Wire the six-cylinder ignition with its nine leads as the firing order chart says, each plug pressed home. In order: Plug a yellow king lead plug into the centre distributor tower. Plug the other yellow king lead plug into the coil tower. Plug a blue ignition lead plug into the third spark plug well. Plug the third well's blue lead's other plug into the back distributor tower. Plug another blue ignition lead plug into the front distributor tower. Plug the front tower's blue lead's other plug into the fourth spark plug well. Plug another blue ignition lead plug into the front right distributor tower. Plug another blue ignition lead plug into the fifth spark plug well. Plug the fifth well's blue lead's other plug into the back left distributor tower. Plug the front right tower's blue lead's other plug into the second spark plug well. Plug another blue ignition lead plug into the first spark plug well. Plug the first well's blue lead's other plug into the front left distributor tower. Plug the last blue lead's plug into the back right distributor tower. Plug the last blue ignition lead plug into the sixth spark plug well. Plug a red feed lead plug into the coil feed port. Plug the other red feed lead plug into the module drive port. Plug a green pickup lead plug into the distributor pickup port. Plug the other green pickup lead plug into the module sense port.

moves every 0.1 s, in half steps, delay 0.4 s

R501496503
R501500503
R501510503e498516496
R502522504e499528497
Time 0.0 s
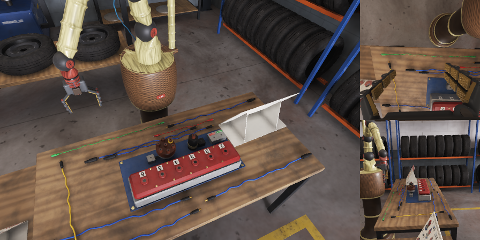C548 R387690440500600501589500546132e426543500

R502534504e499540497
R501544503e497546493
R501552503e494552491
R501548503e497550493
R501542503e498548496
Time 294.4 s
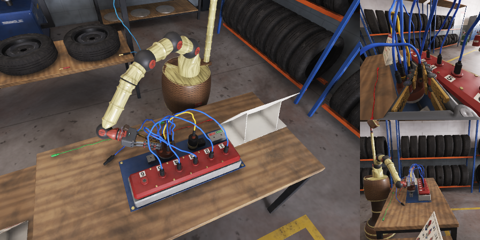C548 R480721407597520489488501401014e462645486

R501516503
R503522502
R503526502
R502498501501500503500
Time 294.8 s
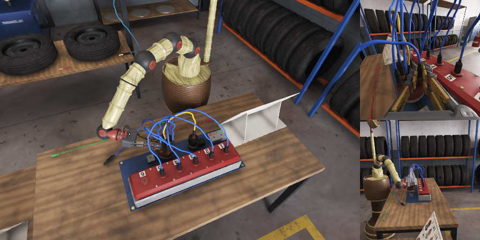C548 R480722407597519489488500401014e462646485

hold
hold
hold
hold
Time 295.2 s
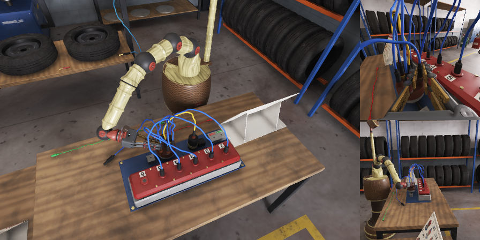C548 R480722407598517489489500401014e462649485

hold
R502498504501502503500
R502496504502502504500
R502494504
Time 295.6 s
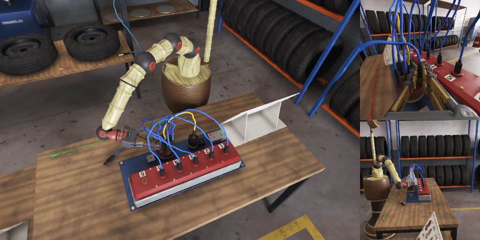C548 R480722407598519489489501401014e462647485

R499492504501500506500
R497492505501500506500
R498496503501500506500
R501504503
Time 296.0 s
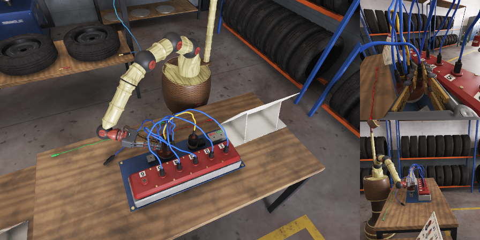C548 R480721407597520488488501401014e462646485

R501508503
R501510503
R499510502500500500500
R499510502
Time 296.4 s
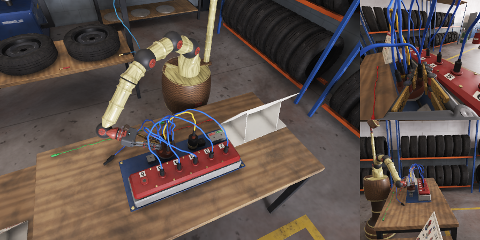C548 R480721407597523488488502401014e463644486

R501510503
R501514503
R501518503
R501520503
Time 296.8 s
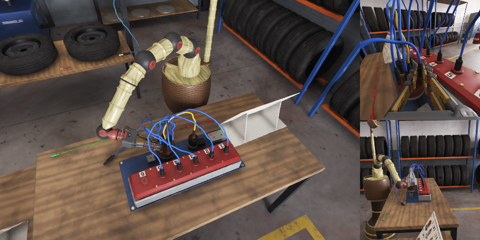C548 R480723407597522489488502401014e462646485

R501520503
R501522503
R501526503
R502498501502500504500
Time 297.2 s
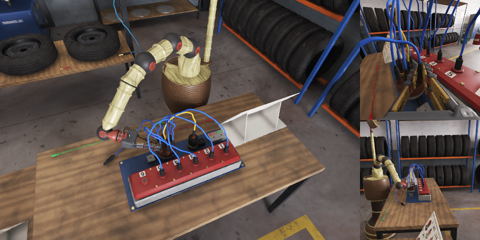C548 R480725407597522489488502401014e462648485

hold
hold
R501498503498502503500
hold
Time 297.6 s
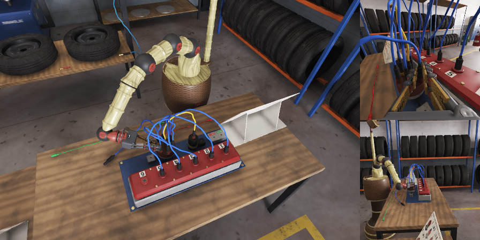C548 R479725407597520489489501401014e461650484

hold
R501494503501502506500
R501490503
R501490503499500504500
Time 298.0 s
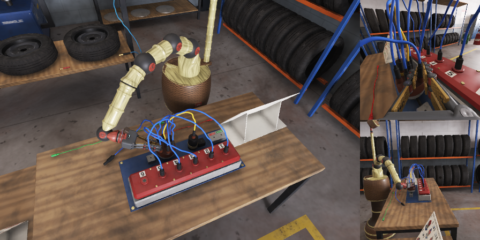C548 R479725407597521489489502401014e462649484

hold
hold
R499500502
R499508502
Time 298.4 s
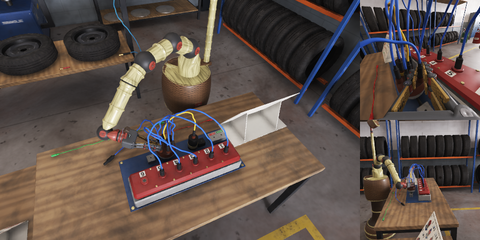C548 R480725407597523489488502401014e462647485

R499510502
R499510502499502502510
R501504503501502503508
R501500503
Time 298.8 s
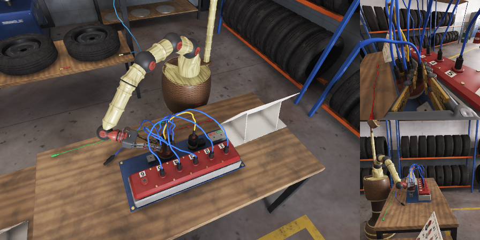C548 R480725407597523489489502401014e462647485

R501498503501500503500
hold
hold
hold
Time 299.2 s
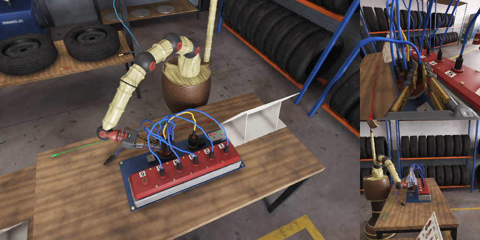C548 R480725407597522489488502401014e462648485

hold
hold
hold
hold
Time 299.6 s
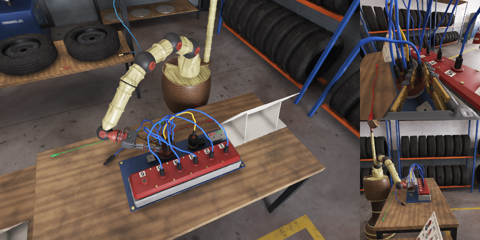C548 R480725407597523489488502401022e462647485

R477492506
R450488511
R419484514
R404484519
R396486528
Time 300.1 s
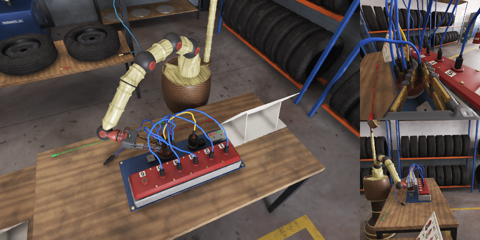C548 R479725407597523489488502401022e462647485

R399492534499496504500
R410500532502486523500
R424504525502474542500
R444502513498468554500
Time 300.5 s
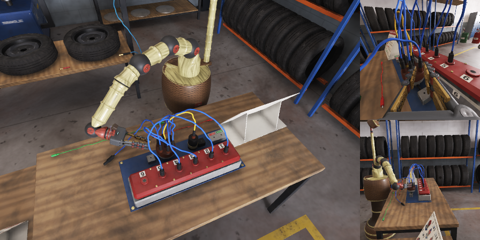C548 R462723410597523489488502401022e455652488

R457502508496466557513
R465500503493466558500
R466500502491464558500
R464500500486464558500
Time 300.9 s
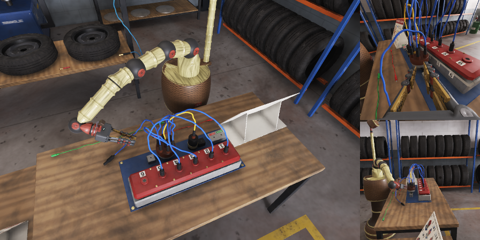C548 R443723415591541501500501400022e448660489

R461502498483464556500
R453506496480464556500
R445512493476464556500
R441518488472464554500
